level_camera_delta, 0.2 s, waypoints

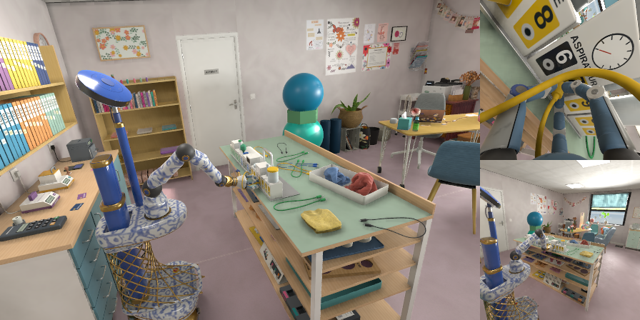R 48 753 1518, 89 29 34, 44 -48 -76, 11, tips 0 -14 145, 8 7 144, -15 6 145. Base. Camera 1660, -3 36 93, 100 8 0

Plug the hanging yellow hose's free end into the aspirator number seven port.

R500501500500500500489t500502497i498497496m508498495 B500500500
